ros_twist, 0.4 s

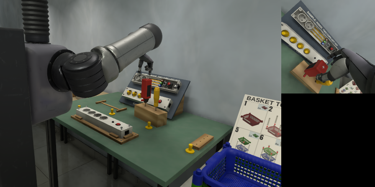R 644 -55 253, 0 0 -100, 93 -38 0, 39, tips 12 4 105, 13 74 105, 6 36 62, -9 34 55. Base. Camera -343 -532 433, 86 43 -26, 46 -89 5

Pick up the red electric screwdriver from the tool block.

twist: {linear: {x: 0.002, y: 0.000, z: 0.002}, angular: {x: 0.00, y: 0.00, z: 0.00}}
gripper: {position: 0.038}
thumb: {thumb_x: 0.000, thumb_y: 0.000, thumb_z: 0.000}
index: {index_x: 0.000, index_y: 0.000, index_z: 0.000}
middle: {middle_x: 0.000, middle_y: 0.000, middle_z: 0.000}
ring: {ring_x: 0.000, ring_y: 0.000, ring_z: 0.000}
cmd_vel: {linear: {x: 0.000, y: 0.000}, angular: {z: 0.000}}
